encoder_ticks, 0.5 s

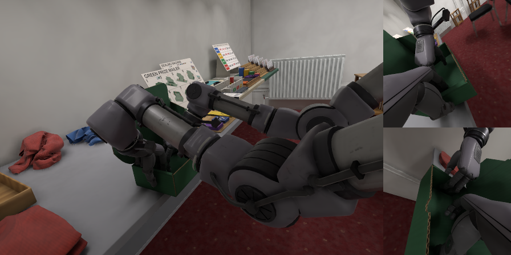R joints 39 -15 69 16 -82 -60, 648 -61 798, 14 -5 -99, 42 91 2, 66, tips 14 6 124, 24 87 125, 5 88 125, -11 41 64, -27 38 58. L joints 44 -13 65 22 -95 -64, 625 65 819, 1 4 -100, -23 97 4, 12, tips 15 -36 124, 22 -62 124, 5 -63 124, -12 -43 54, -28 -40 51. Torso joints 366. Base. Camera 229 396 1150, 57 -74 -36, -81 -57 -11
2490,1878,2833,2232,1120,1369,66,14,6,124,24,87,125,5,88,125,-11,41,64,-27,38,58,2552,1900,2793,2304,963,1319,12,15,-36,124,22,-62,124,5,-63,124,-12,-43,54,-28,-40,51,366,0,0,2048

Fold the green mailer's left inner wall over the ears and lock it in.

2478,1883,2833,2242,1129,1363,66,15,7,124,24,88,125,5,87,125,-11,41,63,-27,38,58,2553,1894,2845,2299,903,1351,34,15,-23,124,23,-71,125,5,-72,125,-12,-40,65,-27,-38,57,365,0,0,2048
